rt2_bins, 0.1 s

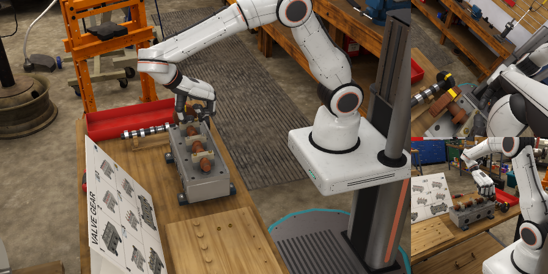R 515 -91 152, 1 -1 -100, -97 -24 -1, 2, tips 25 50 155, 25 84 157, 9 62 105, -14 57 94, -30 56 84. Base. Camera 758 1172 958, -17 -81 -56, -97 24 -5

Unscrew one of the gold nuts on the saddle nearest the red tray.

0 129 128 128 128 127 87 252 128 128 128 128 128 128 128 128 128 128 128 128 128 128 128 128 128 128
